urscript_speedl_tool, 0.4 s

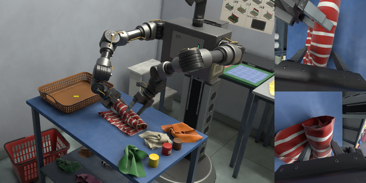R -29 905 1499, 63 76 16, 61 -61 50, 60. L 37 891 1448, -57 81 -13, 66 55 52, 84. Base. Camera 947, 3 47 88, 100 -7 0

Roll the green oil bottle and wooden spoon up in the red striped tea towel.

speedl(in_tool([0.000, 0.000, 0.000, 0.00, 0.00, 0.00]), a=5) # right
rq_move(140) # right
speedl(in_tool([-0.002, 0.000, 0.010, 0.00, 0.00, 0.00]), a=5) # left
rq_move(61) # left
set_base([0.000, 0.000, 0.000])
